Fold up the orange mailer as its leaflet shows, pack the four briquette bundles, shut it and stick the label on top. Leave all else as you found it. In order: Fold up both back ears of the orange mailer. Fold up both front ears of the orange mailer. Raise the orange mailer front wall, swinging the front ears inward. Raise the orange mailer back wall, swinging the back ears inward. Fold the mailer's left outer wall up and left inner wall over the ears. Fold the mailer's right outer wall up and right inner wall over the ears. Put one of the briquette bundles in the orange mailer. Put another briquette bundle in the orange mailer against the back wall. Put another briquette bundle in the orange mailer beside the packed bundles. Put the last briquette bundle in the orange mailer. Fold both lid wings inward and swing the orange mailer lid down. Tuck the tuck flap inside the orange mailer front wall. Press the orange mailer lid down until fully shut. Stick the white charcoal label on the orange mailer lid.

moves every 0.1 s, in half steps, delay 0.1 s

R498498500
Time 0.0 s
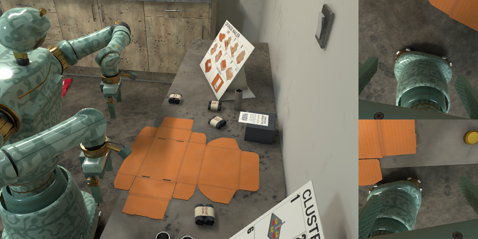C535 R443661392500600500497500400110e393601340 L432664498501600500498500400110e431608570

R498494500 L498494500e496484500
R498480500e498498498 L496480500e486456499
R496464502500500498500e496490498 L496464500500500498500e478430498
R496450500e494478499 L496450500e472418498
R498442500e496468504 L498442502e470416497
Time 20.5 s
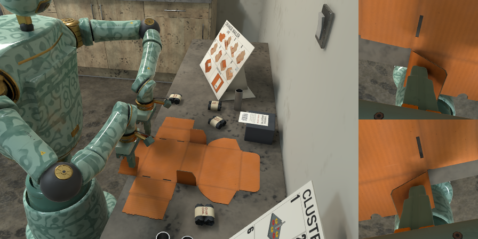C535 R453683432500600500477500403000e427628365 L465681482500600500477500403000e465598548

R488468475498434500516e486490479 L500446524500566500519
R489470487498416500500e493496491 L491456493500584500500
R491474493498414500520e496498496 L486476471500588500522
R492480497500414500500e500502500 L480494452500588500500
R494488505500412500523e502506504 L479500446500586500522
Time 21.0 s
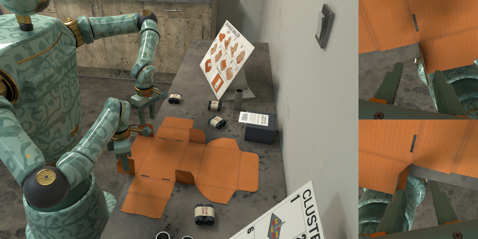C535 R450674425500600500539500408041e423625359 L464671484500600500424500435052e464594551

R493494511498412500500e505512510 L477504442500586500500
R495496516498414500526e505516516 L479504442500586500522
R494500518500414500500 L477504442500586500500
R496502518500420500500 L479504446500582500500
R497502512500448500500 L485502465500552500500
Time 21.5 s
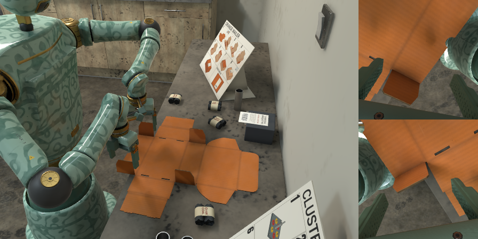C535 R449673428500600500589500455091e424628362 L459672470500600500400500500096e467598539

L495500488498520500500
hold
hold
R497536508500502500497 L500532502
R497570516500504500484 L500566502
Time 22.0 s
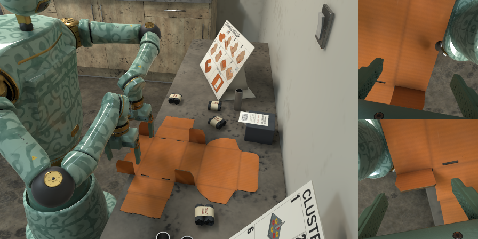C535 R449674430500600500597500477091e424629363 L457672466500600500403500523096e467600535

R497570514500504500500e476558520 L500580502
R497544506500502498478 L500570502500500500500
R498522500500502500500 L498550502
R498514500501500506500 L498530500
R500510500506500521500 L500514500
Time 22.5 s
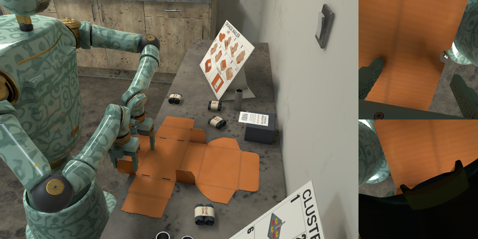C535 R449685432500600500597500475064e420638366 L457689466500600500403500523096e466612534

R502506498509500537500
R508504497514500553500
R512500497517500564500
R518494496516502566500
R520494496516502566500
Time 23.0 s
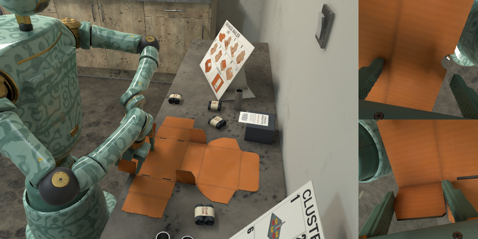C535 R450684431466594509591535477066e426634369 L458689466502600499403502523096e466612534

R523496494517500564500
R527500492514500551510
R537500491503500510508
R549494488493502465504e495498488 L502508500502502504474
R556484483482500430500e476502452 L510508497
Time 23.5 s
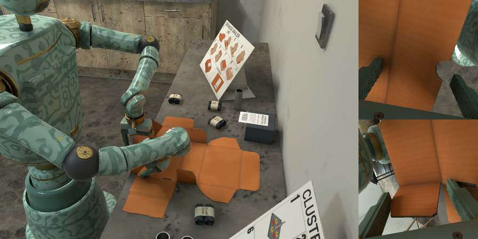C535 R455682430428567518565574483077e437627382 L458689466502600499403503522096e466612534

R558476483477500412494 L518506496501500506460
R552474484476502406500 L527504494501500506468
R546480484478502410492 L533502495501502506490
R539492487485500441500 L531504495502502504490
R537508487 L527500492502500502460
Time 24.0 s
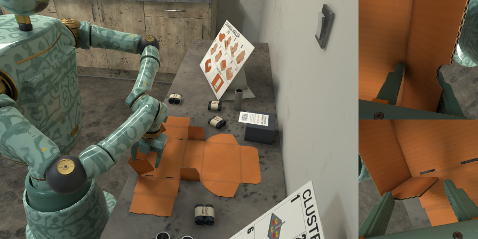C535 R468674427489599503596512475071e430627369 L463689465501600499403501523043e466612534

R525516490e495518508 L516500495502500502468
R508506497500500498507
R504490498
R508478497498500496507
R537480491
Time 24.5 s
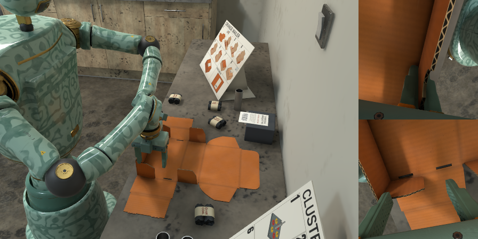C535 R473674425498600500597502475076e430628369 L467689464500600500402500522003e466612533

R566494484500500498505
R584502479
R588502477500500498505
R588502477
R582504479500502496500
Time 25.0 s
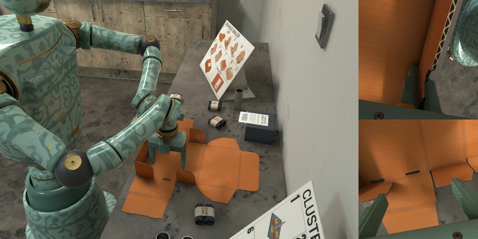C535 R489672421499600500597501475090e435626376 L467689464500600500403500523003e466612533

R553502486
hold
hold
hold
R504540500500498500497 L498504500
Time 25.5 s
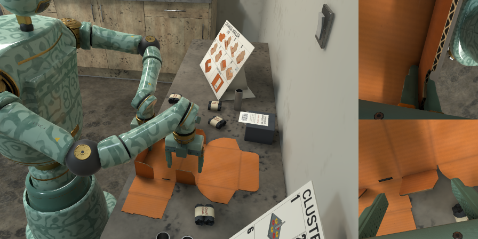C535 R500673418500600500597500474090e438624382 L467689464500600500403500523003e466612533

R506576499500498500484 L498506500
R504574500
R502546498500500498478
R500522500500500496500
R500516498499500494500
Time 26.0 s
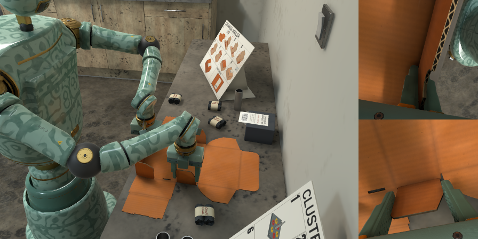C535 R501685418500600500597500475065e437630385 L467689464501600500403501523003e466612533

R498514498494502481500
R496510500489502465500
R488504499486500451500
R482496502485500441500e440544449
R476496504485500437500e437548457
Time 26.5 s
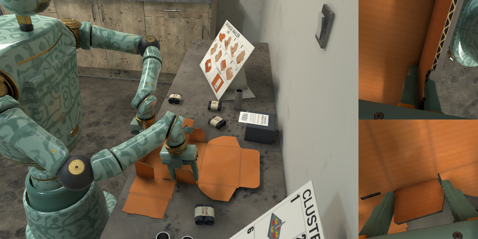C535 R500685418524597493594476476066e431634378 L467689464501600500403501523003e466612533

R471498508487500443506
R463498511494500473500
R457494512505500512507
R453484514514500553500
R453474512519500582500
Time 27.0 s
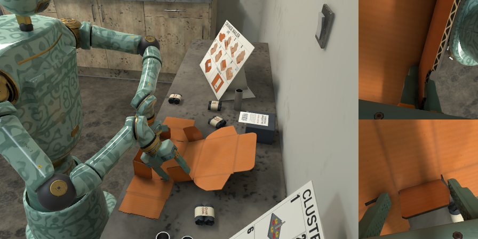C535 R493682420554583486580445479082e421642370 L466689464500600500403500524003e466612533

R455468514524498594500
R457470514525498588510
R450482516517498558500
R446496518506500523496
R443514515500500502500
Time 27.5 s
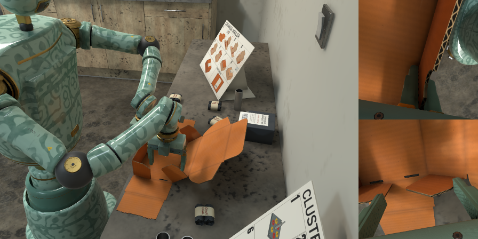C535 R483673422492600502596508475095e433628374 L466689464499600500403500525003e466612533

R449524512498500496492
R465530507498500496500
R480530502498500496496
R488528499
R492526499
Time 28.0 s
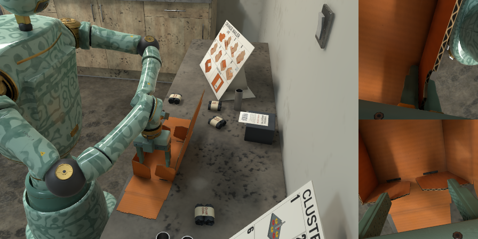C535 R475674425503600499597497475081e429631370 L466689464500600500403500525003e466612533

R494524497
hold
hold
R496522498501500508497
R494522497501500508491 L506504499502496500521
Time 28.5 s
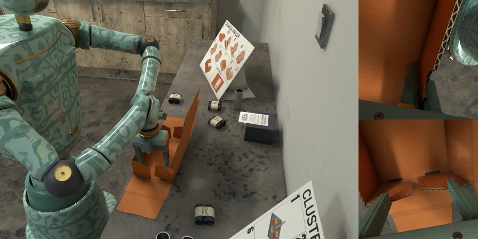C535 R474674425503600499597497475081e429631370 L466689464500600500403500525003e466612533

R496522498 L506496499
R494520497500500504494 L506480499
L502434498
R496516498 L506396504500494500496
R496516498500500502500 L520398530500472500500
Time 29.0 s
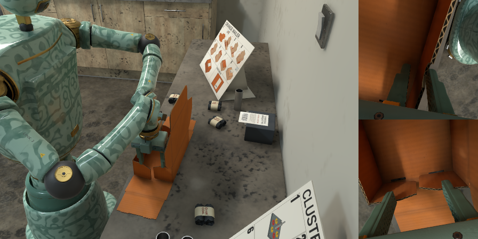C535 R473675425501600500597499475065e429631370 L467683464500600500403500523024e467608533

L535426561500446500494
L549460584500426500500
L554486595502418500495
L556500597502414502500
L556502597500414500493
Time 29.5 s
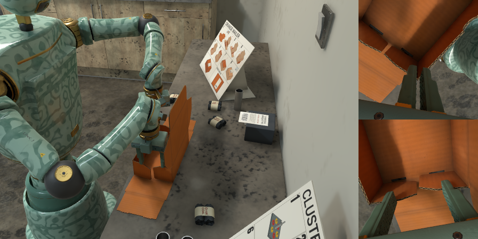C535 R473675425500600500597500475065e429631370 L476667480500600500403500475007e465594549

L556504599502414500500
L558510599502416500500
L560532595502426500500
L562556592502438500500
L563574586502450500500
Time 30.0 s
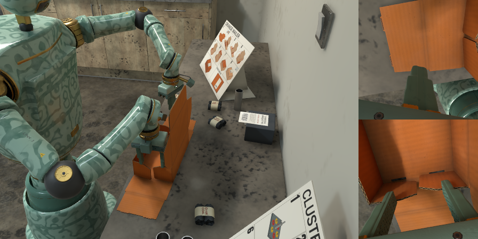C535 R473675425500600500597500475065e429631370 L491670506500600500446500416000e458593566

L560576577500460498500
L538552547500476498500
L515520517
L502502498
hold
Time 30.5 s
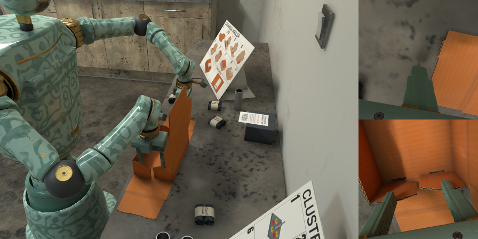C535 R473675425500600500597500475065e429631370 L502684522500600500474500403000e456601569

hold
hold
L500500496
L500500496
L500500496
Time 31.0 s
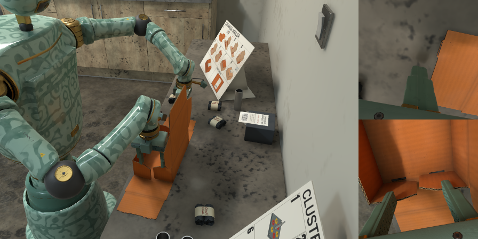C535 R473675425500600500597500475065e429631370 L502684521500600500474500403000e456601569

hold
hold
hold
L510500497
R498516498500500500503 L519502494500502500500
L513520489
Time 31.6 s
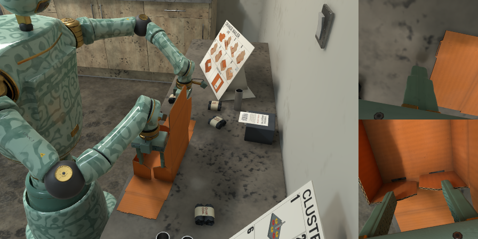C535 R473675425500600500597500475065e429631370 L503684521500600500474500404000e457601569

L503538486
L497536488
L499520492
L497508490
L495506484
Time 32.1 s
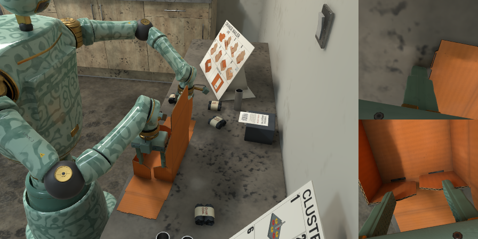C535 R473675425501600500597499475067e429631370 L504690518500600500473500404000e458605565

L495498484
L495486486498500502500
L499464490492500503500
L496446482484500505500
L493444467473500508500
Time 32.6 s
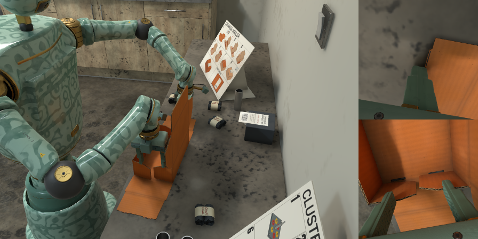C535 R473675425501600500597499475067e429631370 L504685516499600497473497404000e458602567

L490452457465500511500
L486466447457500512500
L483482440455500512500
R496518500 L485502444459500513500
L486514451467500511500e496528500
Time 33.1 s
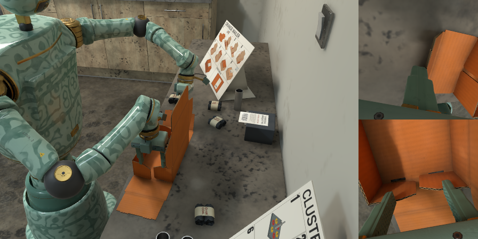C535 R473675425501600500597499475067e429631370 L501675507492595469474468409000e455603571

L486504453481500506500e503510494
L488472449494500501510
L486452447
L486458447502500500540
L488476453504500498500
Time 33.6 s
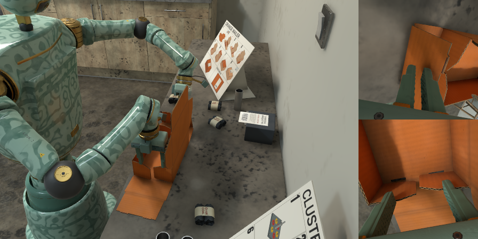C535 R473675425501600500597499475068e429631370 L498670495488589455476454415010e456604569

L490492457504500498530
L489508461
L489518459496498500500
L486524449483492492500
L483520440476486480500
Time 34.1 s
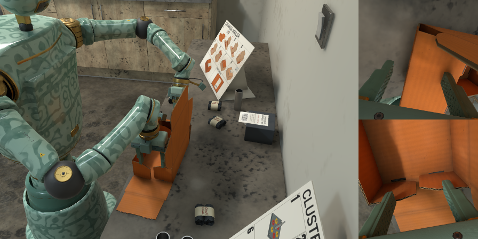C535 R473675425501600500597499475067e429631370 L494669483489589456476455414068e459603564

L482516446495484469500
L487512459523486464496
L494518475545492468500
L501530490552498476493e538460409
L506536501550500484500
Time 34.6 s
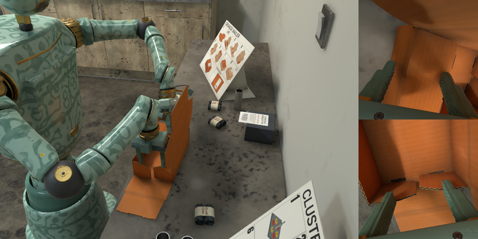C535 R473675425501600500597499475067e429631370 L491673472515591462475467409065e462601558

L510538505541500487493
L509540509529500492500
L509546509516500495490
L507544511
L505536510502500500489
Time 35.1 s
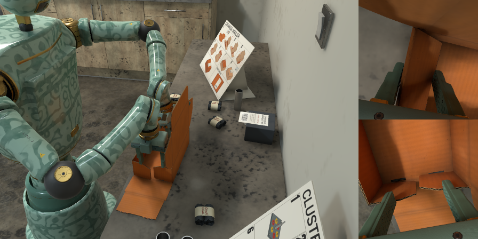C535 R473675425501600500597499475067e429631370 L493683473525597492473499404041e467599541

L507520513500500500500
L507512515500500500490
L507506517500500500479
L507502517500500500490
L503502510500498500493
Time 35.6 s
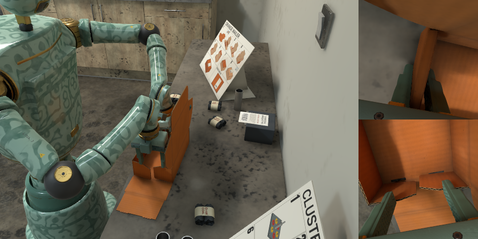C535 R473675425501600500597499475067e429631370 L494688476525597492472500404013e466602543

L503502508502498500493
L503500506502498500495
L503500506502500500495
L503500506502500500495
hold
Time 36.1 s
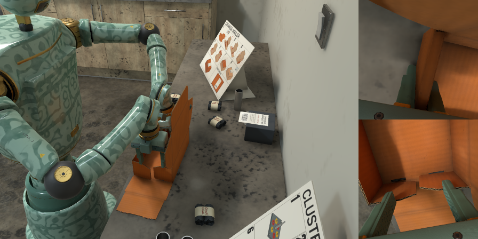C535 R473675425501600500597499475067e429631370 L494688477525597493472500404009e466602543

L504500504500498500500
hold
hold
L505494506506500482510
R496518500500500502505 L507488507511502465505
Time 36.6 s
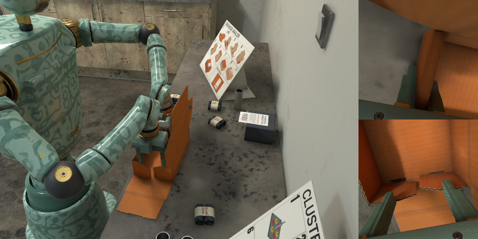C535 R473675425501600500597499475067e429631370 L494688477525597493473500404009e466602543

L508484505514502455500
R498518500 L508482505514504457505
L510488505513504465500
R498518498 L510498505512502473504
L510506503509502485500
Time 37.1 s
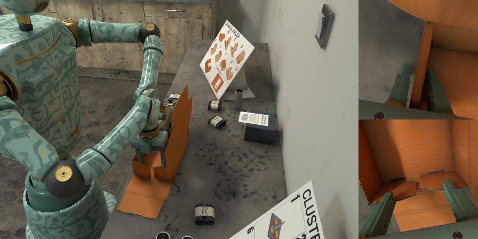C535 R473675426501600500597499476069e429631370 L495685478553585501473518405022e467601539

L506514503
L506520501
L506522501500498498500
hold
hold
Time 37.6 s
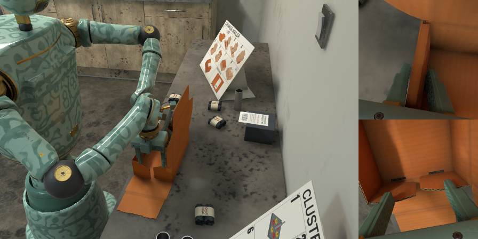C535 R473674425501600500597499475071e429631370 L496686478558581503473523407025e467602537

L508522501
L508528501
hold
L510526501
hold
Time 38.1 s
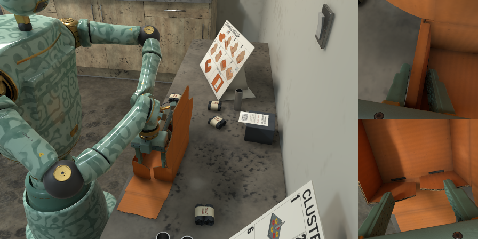C535 R473674425501600500597499475071e429631370 L496686478558581503473523406025e467603536

L510524501
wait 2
R501518506 L508514501500500496494e501504492
R503512514 L506506501
R503494514 L506504501
R498474502500506500480
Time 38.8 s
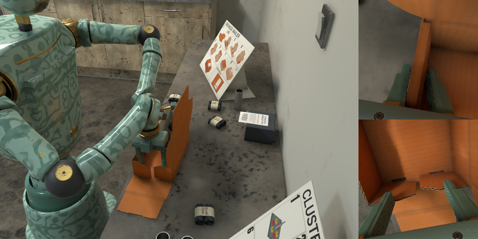C535 R473674427500600500597500475072e430630371 L496686478557582503473523406023e467602536

R489472465500538500500
R480484430500574500468e467476439
R475498414502592502500e452480430 L504504502
R473500411502594502480e446478431
R473500411500596502500e443476435
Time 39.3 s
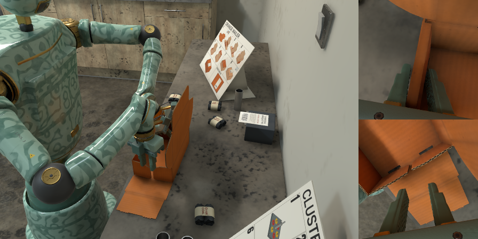C535 R469670413500600500572500430016e422623357 L496686478557582503473522406023e467602537

R475504412500596502492
R479524412502592502500
R484548410502586500500
R487570415500580500500
R491576423500570500500
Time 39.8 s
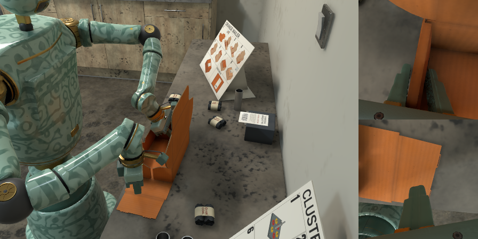C535 R464675392500600501505501400000e409621346 L496686478557582503473522406023e467602536

R494550451500542500500
R500518482500516500500
hold
R500500502
hold
